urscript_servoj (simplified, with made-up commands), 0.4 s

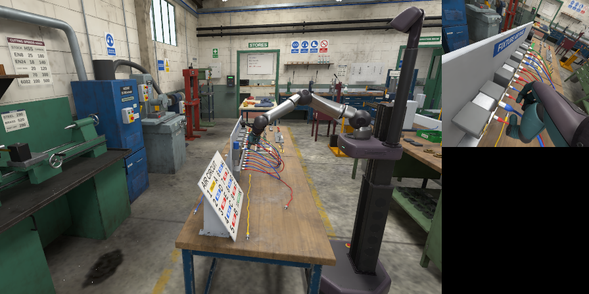R joints 12 70 55 65 87 -86 -38, 714 29 224, 28 1 -96, 2 -100 0, 15, tips 17 26 107, 17 68 108, 6 44 70, -10 41 61, -22 39 55. Torso joints 880. Base. Camera 627 1512 709, 17 -94 -31, -99 -17 -2
servoj([0.2168, 1.2161, 0.9636, 1.1290, 1.5221, -1.4961, -0.6614])
rq_move(214)
set_thumb([0.017, 0.026, 0.107])
set_index([0.017, 0.068, 0.108])
set_middle([0.006, 0.044, 0.070])
set_ring([-0.010, 0.041, 0.061])
set_little([-0.022, 0.039, 0.055])
set_torso([0.880])
set_base([0.000, 0.000, 0.0000])

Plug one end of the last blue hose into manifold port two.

servoj([0.2970, 1.0743, 1.0280, 1.4959, 1.5111, -1.4593, -0.5628])
rq_move(217)
set_thumb([0.017, 0.026, 0.106])
set_middle([0.006, 0.044, 0.074])
set_ring([-0.010, 0.041, 0.064])
set_little([-0.021, 0.038, 0.058])
set_base([0.000, 0.000, 0.0001])
